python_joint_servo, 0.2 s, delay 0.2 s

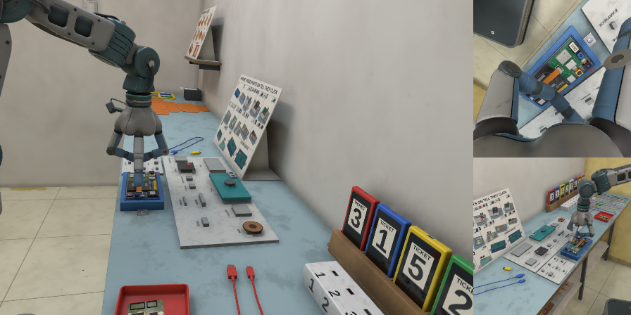R joints 64 -76 9 108 -3 62 35, 476 -69 75, 2 3 -100, 93 -36 1, 0, tips 0 -8 127, 122 0 140, 0 9 127, -122 0 140. Torso joints 429. Camera 178 -834 389, 60 74 -31, 80 -59 11
arm.servo_j([1.125, -1.330, 0.162, 1.879, -0.046, 1.079, 0.612])
arm.gripper.move(0.000)
arm.move_thumb(0.000, -0.008, 0.127)
arm.move_index(0.122, 0.000, 0.140)
arm.move_middle(0.000, 0.009, 0.127)
arm.move_ring(-0.122, 0.000, 0.140)
torso.move(0.429)

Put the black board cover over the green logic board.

arm.servo_j([1.018, -1.337, 0.199, 1.830, -0.009, 1.108, 0.693])
arm.move_index(0.123, 0.000, 0.139)
arm.move_middle(0.000, 0.008, 0.127)
arm.move_ring(-0.123, 0.000, 0.139)
